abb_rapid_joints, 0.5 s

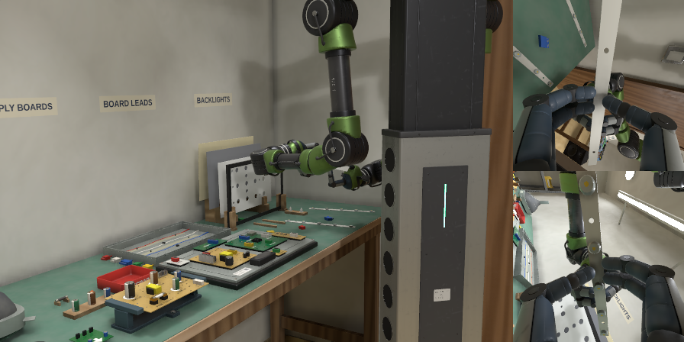R joints -24 2 72 79 -83 -106, 340 145 1012, -31 83 47, 15 -44 88, 8, tips 0 -13 129, 12 12 131, -12 12 131. L joints 34 -14 99 104 -105 89, 396 164 1007, 32 -85 -42, 14 -40 91, 8, tips 0 14 129, 12 -12 131, -12 -12 130. Torso joints 734. Base. Camera -1396 683 1267, 98 -16 -15, -16 -99 -2
T_ROB_R: MoveAbsJ [-23.7,2.2,71.6,79.3,-83.1,-105.8], vmax, fine, tool0;
T_ROB_R: g_MoveTo 8.3;
T_ROB_R: Set_thumb [0.0,-13.1,129.2];
T_ROB_R: Set_index [11.5,12.3,130.8];
T_ROB_R: Set_middle [-11.5,12.3,130.7];
T_ROB_L: MoveAbsJ [34.5,-14.0,99.5,104.3,-104.9,89.0], vmax, fine, tool0;
T_ROB_L: g_MoveTo 8.2;
T_ROB_L: Set_thumb [0.0,13.5,129.5];
T_ROB_L: Set_index [11.5,-11.7,130.7];
T_ROB_L: Set_middle [-11.5,-11.8,130.4];
Set_torso [733.6];
Set_base [0.0,0.0,0.0];

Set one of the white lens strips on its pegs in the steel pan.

T_ROB_R: g_MoveTo 0.0;
T_ROB_R: Set_thumb [0.0,-6.1,125.2];
T_ROB_R: Set_index [11.5,6.3,127.9];
T_ROB_R: Set_middle [-11.5,6.4,127.8];
T_ROB_L: MoveAbsJ [34.4,-14.0,99.5,104.3,-104.9,88.9], vmax, fine, tool0;
T_ROB_L: g_MoveTo 27.5;
T_ROB_L: Set_thumb [0.0,23.4,129.6];
T_ROB_L: Set_index [11.5,-22.2,130.8];
T_ROB_L: Set_middle [-11.5,-21.8,130.4];
